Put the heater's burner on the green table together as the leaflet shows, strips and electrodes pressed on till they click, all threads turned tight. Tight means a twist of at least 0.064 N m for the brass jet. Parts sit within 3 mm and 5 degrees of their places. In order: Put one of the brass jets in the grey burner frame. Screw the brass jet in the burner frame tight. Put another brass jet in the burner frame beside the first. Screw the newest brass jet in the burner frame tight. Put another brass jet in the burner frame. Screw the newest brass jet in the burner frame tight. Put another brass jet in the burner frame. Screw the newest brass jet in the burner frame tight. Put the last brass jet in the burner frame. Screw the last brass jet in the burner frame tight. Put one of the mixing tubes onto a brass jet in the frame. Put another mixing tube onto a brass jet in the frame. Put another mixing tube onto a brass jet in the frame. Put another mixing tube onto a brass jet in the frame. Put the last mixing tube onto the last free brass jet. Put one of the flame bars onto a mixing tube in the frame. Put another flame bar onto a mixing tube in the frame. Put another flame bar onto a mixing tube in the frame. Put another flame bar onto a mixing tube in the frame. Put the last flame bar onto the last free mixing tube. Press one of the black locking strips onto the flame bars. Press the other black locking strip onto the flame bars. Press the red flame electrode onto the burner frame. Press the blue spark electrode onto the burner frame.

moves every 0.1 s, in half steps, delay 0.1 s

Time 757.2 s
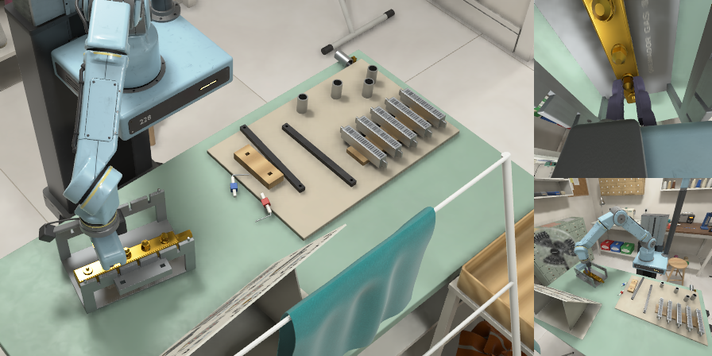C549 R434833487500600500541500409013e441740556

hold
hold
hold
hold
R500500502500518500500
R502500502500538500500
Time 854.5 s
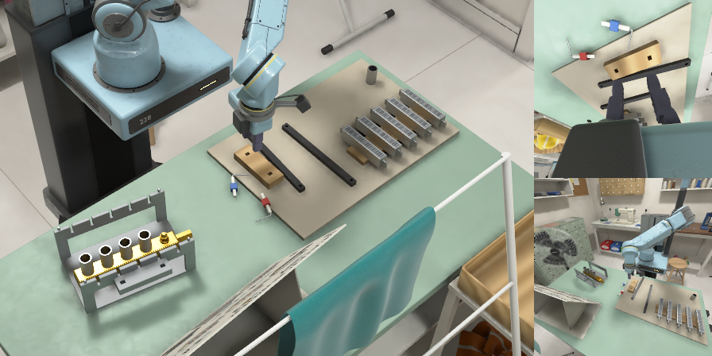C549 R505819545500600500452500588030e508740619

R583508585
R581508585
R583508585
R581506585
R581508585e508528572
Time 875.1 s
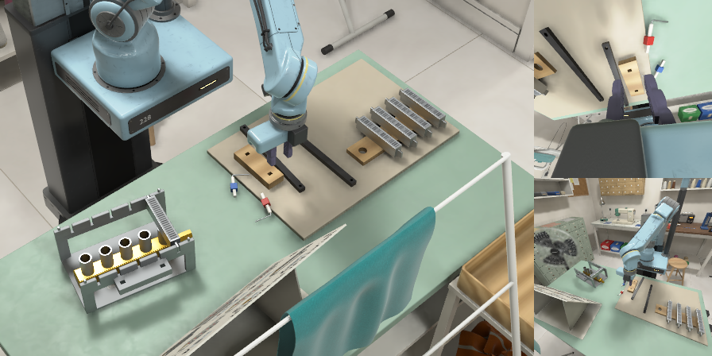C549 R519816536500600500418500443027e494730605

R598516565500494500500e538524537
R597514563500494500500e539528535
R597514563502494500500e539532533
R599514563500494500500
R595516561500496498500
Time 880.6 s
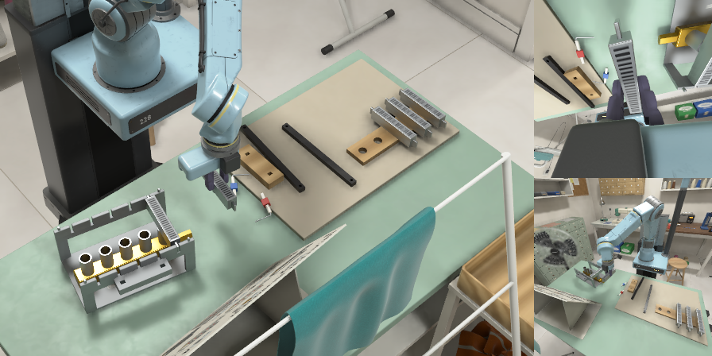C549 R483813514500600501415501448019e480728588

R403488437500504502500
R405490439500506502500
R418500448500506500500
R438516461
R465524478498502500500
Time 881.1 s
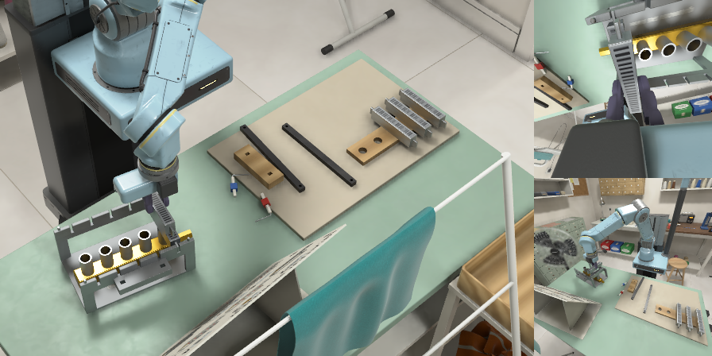C549 R458811498500600501412500452019e470732574

R487522492
R500512500
R500504500
hold
hold
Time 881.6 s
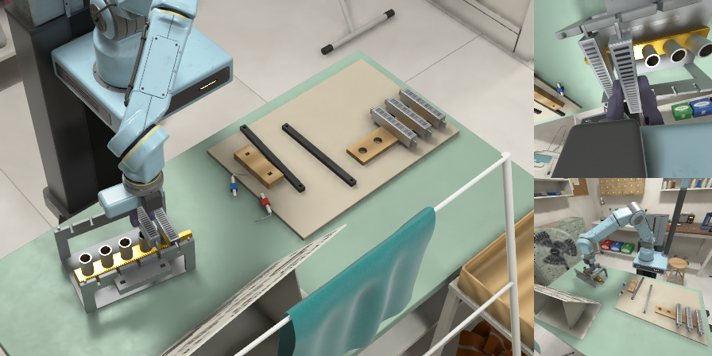C549 R453815495500600500412500453019e468735570

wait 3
R500508500
R500518500
R500526500
R500526500
R500522500
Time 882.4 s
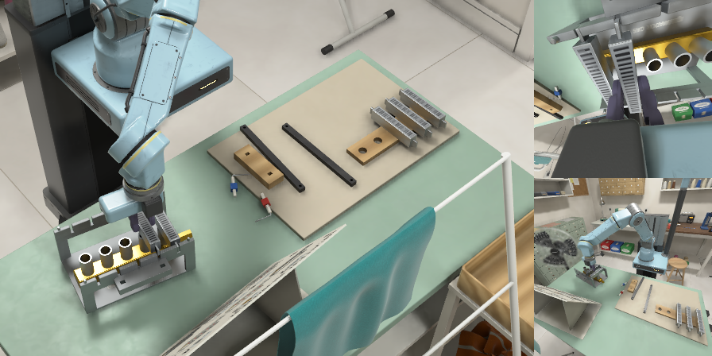C549 R453819495500600500412500453019e469736569

R500514500
R500506500
hold
hold
R500502500500500500510
R500502500500500500508
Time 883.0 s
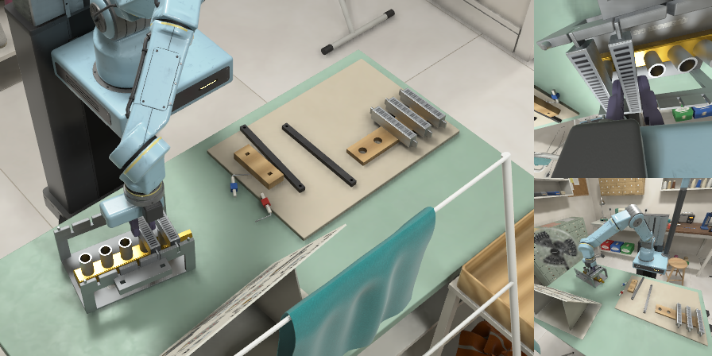C549 R453822495500600501412500453019e469737568

hold
hold
R502492500
R504480501
R506460503e504488515
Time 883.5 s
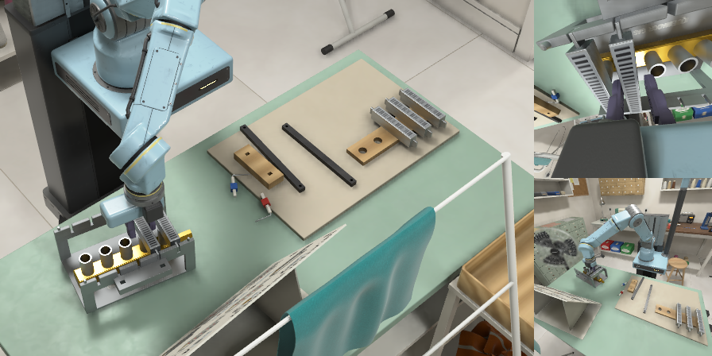C549 R454822495500600501412500453027e469737568

R505436505
R527438519500498500500
R562464541500496500500
R592490558
R600506566500496500500
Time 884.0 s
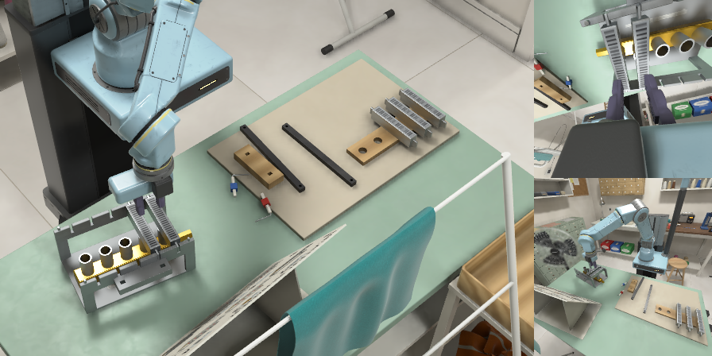C549 R461809500500600500412500452027e471731576

R602512568500494500500e545490558
R604514568502494500500e545494556
R602514568502494500500e540496553
R600514568500494500500e538498553
R602514566500494500500e538502551
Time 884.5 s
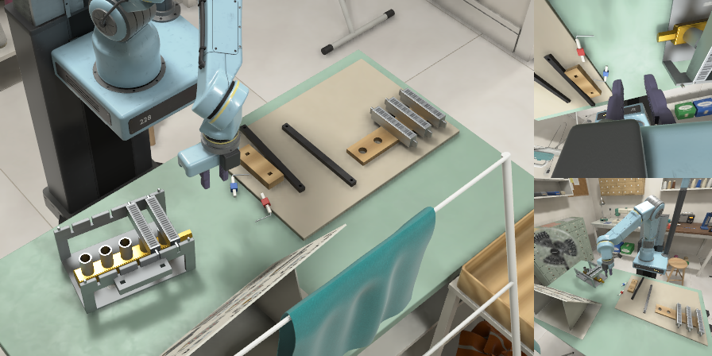C549 R489812518500600501415500448027e482728592

R602512566500496500500e536504549
R600512566500496500500e537508547
R600514568500494500500e537512545
R602516568500494498500e537516543
R602514566500494498500e538518541
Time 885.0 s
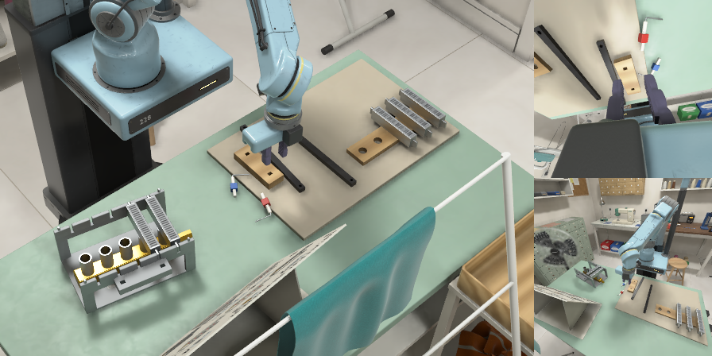C549 R517815536499600500418499443027e493729605

R602512566e540522539
R600514566500496500500e538526537
R602514568500494500500e538530537
R602514568500494500500e541534535
R600514566500494500500e541538531
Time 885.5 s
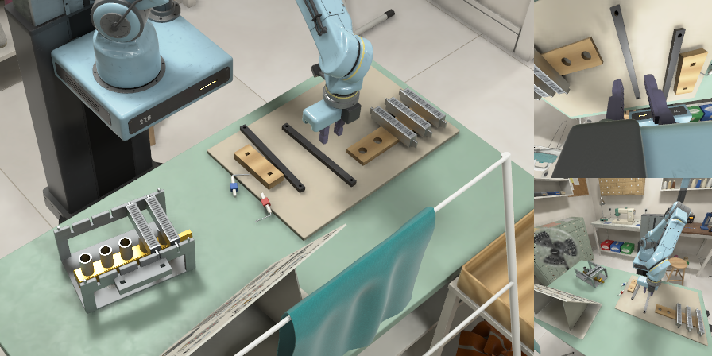C549 R545819554500600500420500440027e504736616

R602514566e542544529
R595512563500496498500e536544524
R584510555500496498500e533542518
R568508544500496500500
R544506528
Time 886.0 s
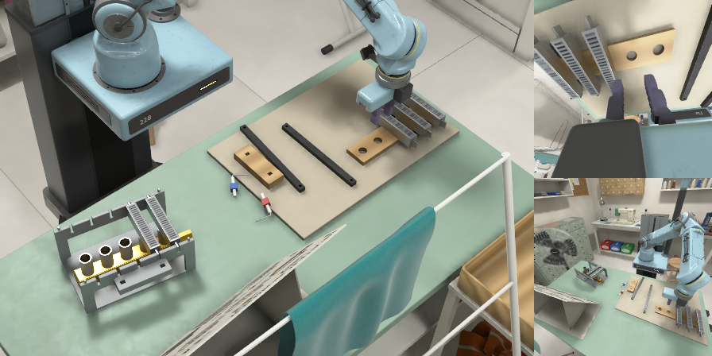C549 R572822571500600500423500436027e514748623

R524504516500498498500
hold
hold
hold
hold
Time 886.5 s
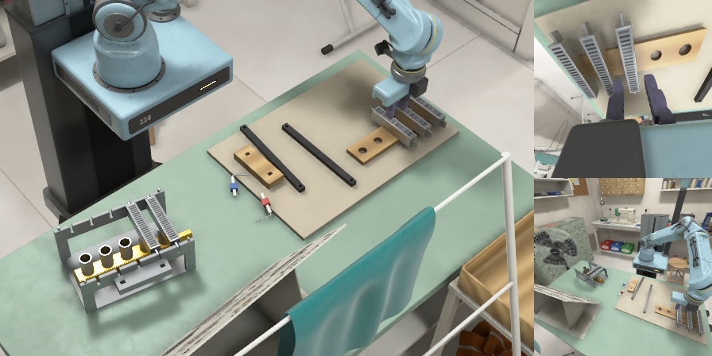C549 R578823575500600500424500435027e517751624

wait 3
R500510500
R500522500
R500538500
R500548500
R500540500
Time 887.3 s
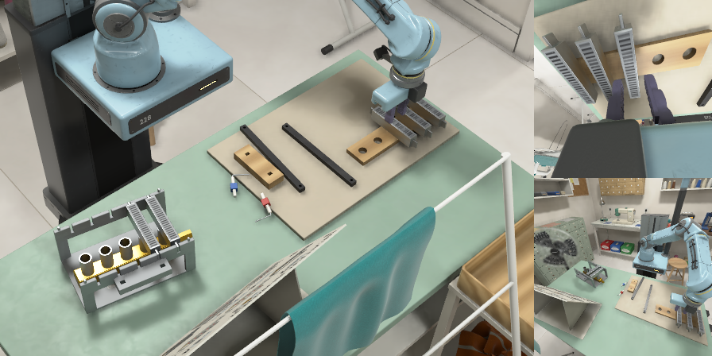C549 R578828575500600500424500435027e518753624

R500528500
R498512498
hold
hold
R500500500502500500473
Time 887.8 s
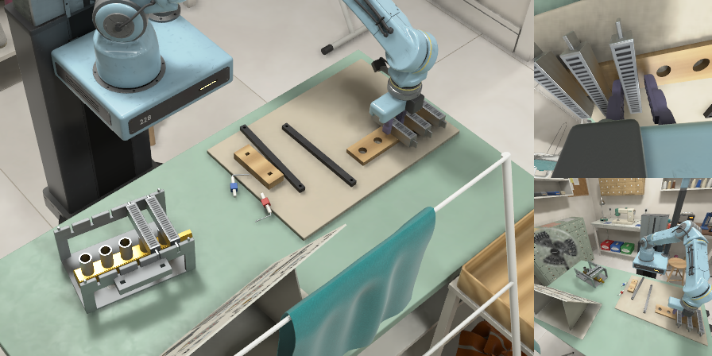C549 R578834574500600500424500435027e519755624

hold
hold
hold
hold
hold
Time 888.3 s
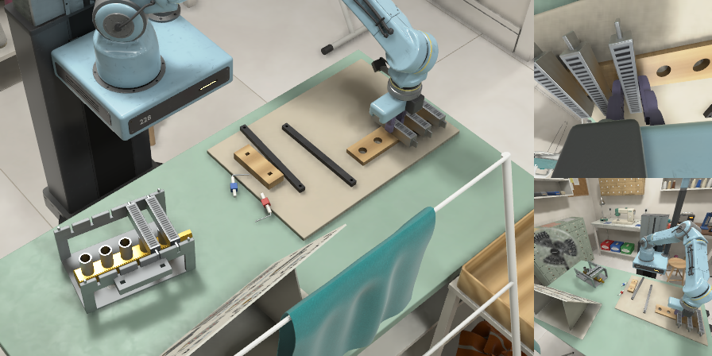C549 R578834574500600500424500435019e519755623

hold
hold
R500486500
R498470500
R487452492
R473442481500502500500
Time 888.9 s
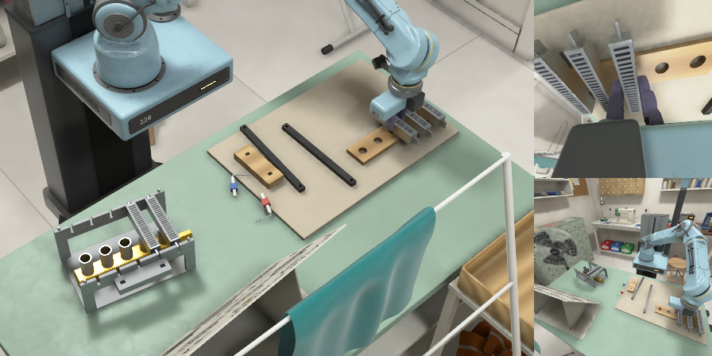C549 R578831574500600500424500435019e519754623

R444452462500504500500e470456495
R414470445500504502500
R399482436500504502500
R398482434500504500500
R398484434500504500500
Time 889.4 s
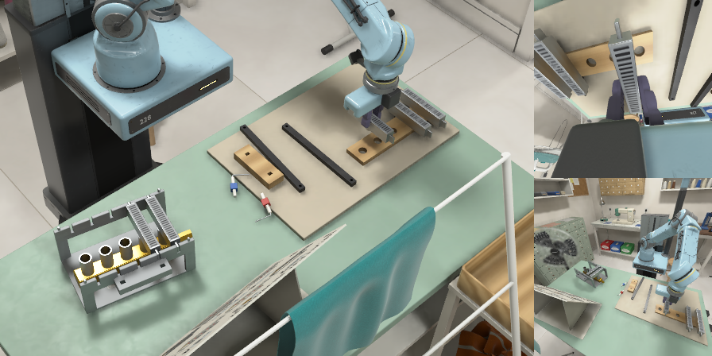C549 R560821563500600500422500437019e510742620

R399484436500504502500e462466471
R396484434500506502500e463470469
R396484432500506500500e461472465
R398484432500504500500
R400484434500504500500
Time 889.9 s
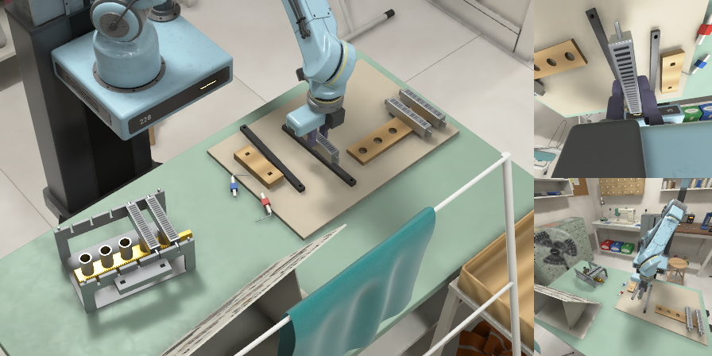C549 R532817546500600501419500441019e498732611

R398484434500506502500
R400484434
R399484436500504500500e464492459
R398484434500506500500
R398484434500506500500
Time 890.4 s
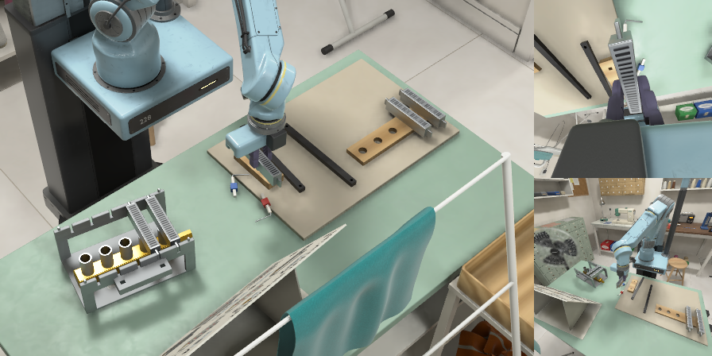C549 R503813528500600501417500444019e487727600

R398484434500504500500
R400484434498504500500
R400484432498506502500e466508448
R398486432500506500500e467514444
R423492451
